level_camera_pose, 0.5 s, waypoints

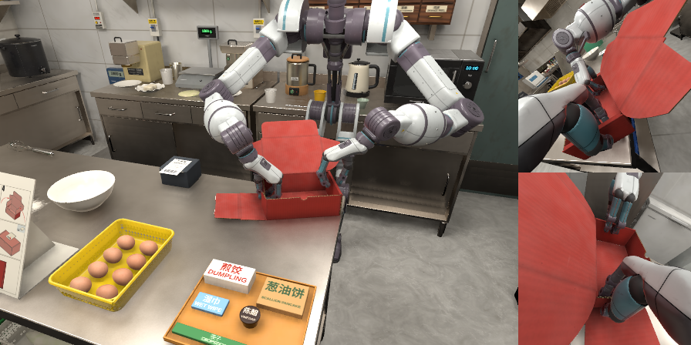R 10 643 983, -11 98 18, 92 17 -34, 0, tips 15 44 153, 31 55 150, 6 67 151. L 244 590 987, -8 100 -1, 99 8 7, 22, tips 21 -35 153, 30 -78 155, 6 -79 154. Base. Camera 1464, -1 49 87, 100 2 0
R503661496489598518592517466000t500500500i500500500m500500500 L561647497492600499599508507022t500500500i500500500m500500500 B500500500

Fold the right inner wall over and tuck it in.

R502664497489597520592518465001t510533487i499493496m500492499 L561652496492600499599508507018t500496500i500503500m500503500
